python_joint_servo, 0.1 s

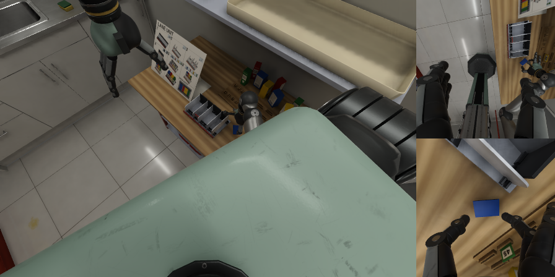R joints -7 -5 30 105 -6 -95 10, 373 -391 53, 1 0 -100, 83 -56 1, 59, tips 0 -39 145, 23 102 129, 0 38 147, -23 103 129. L joints 130 3 -110 92 -71 40 -91, 484 -39 503, 0 0 -100, 0 -100 0, 126, tips 0 76 145, 23 -74 147, 0 -74 147, -23 -74 147. Torso joints 916. Base. Head -31 66. Camera 105 -32 820, 35 -21 -91, -52 -86 0
right.servo_j([-0.128, -0.096, 0.519, 1.824, -0.107, -1.656, 0.179])
right.gripper.move(0.059)
right.move_thumb(0.000, -0.039, 0.145)
right.move_index(0.023, 0.102, 0.129)
right.move_middle(0.000, 0.038, 0.147)
right.move_ring(-0.023, 0.103, 0.129)
left.servo_j([2.275, 0.051, -1.920, 1.610, -1.235, 0.690, -1.590])
left.gripper.move(0.126)
left.move_thumb(0.000, 0.076, 0.145)
left.move_index(0.023, -0.074, 0.147)
left.move_middle(0.000, -0.074, 0.147)
left.move_ring(-0.023, -0.074, 0.147)
torso.move(0.916)
base.move(0.000, 0.000, 0.000)
head.move(-0.543, 1.151)

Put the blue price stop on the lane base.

right.servo_j([-0.134, -0.090, 0.512, 1.811, -0.106, -1.635, 0.185])
right.move_index(0.023, 0.102, 0.130)
right.move_middle(0.000, 0.037, 0.147)
left.servo_j([2.275, 0.050, -1.920, 1.609, -1.235, 0.690, -1.590])
